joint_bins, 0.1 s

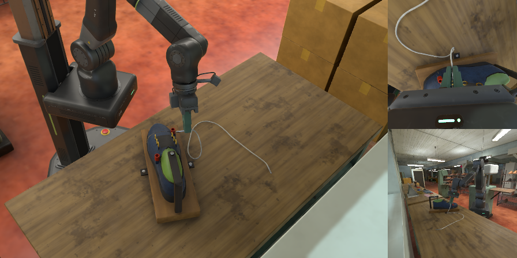R joints 21 26 88 -15 52 -41, 501 -282 113, 15 -27 -95, 45 -84 31, 3. Torso joints 378. Camera 699 -1028 946, -16 66 -74, 96 27 3

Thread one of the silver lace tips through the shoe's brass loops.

128 128 128 128 128 128 0 128
